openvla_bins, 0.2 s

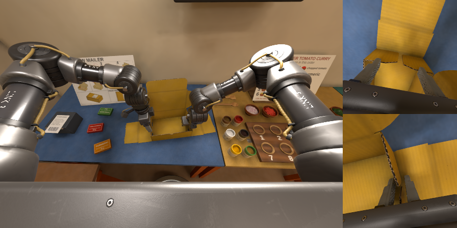R 106 59 708, -5 27 96, 99 -11 8, 23. L -121 48 632, 10 57 82, -14 -80 58, 84. Base. Head 0 54. Camera 626, 0 -59 -81

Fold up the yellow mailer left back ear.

128 128 128 128 128 128 1 128 128 128 128 128 128 199 128 128 128 128 128
